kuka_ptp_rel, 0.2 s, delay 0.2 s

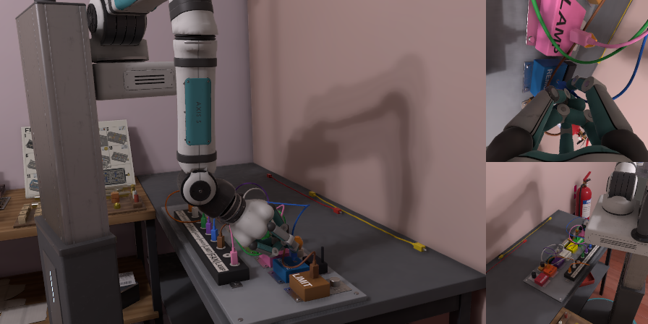R joints 89 74 112 -70 -52 29, 252 -398 75, 74 -19 -64, 36 -70 62, 15, tips 0 11 131, 13 -5 146, -14 -19 85, -9 9 145, 15 8 111. Torso joints 937. Base. Camera -326 -1103 445, 54 82 -19, 83 -56 -4

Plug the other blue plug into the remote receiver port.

PTP_REL {A1 -0.12, A2 0.42, A3 -0.45, A4 0.10, A5 0.26, A6 0.07}
GRIP(12.0)
